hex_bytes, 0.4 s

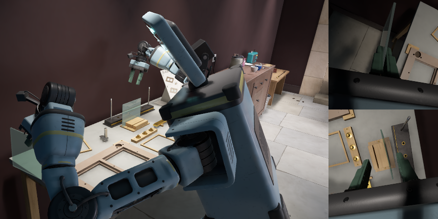R -147 429 1510, -24 93 -30, -81 -2 59, 50. L -380 416 714, -54 81 22, 38 0 93, 4. Base. Camera 707, 3 37 93, 100 -8 0

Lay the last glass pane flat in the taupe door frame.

6C17D781E8727B17DE8AA800800800800800800FFF800800800
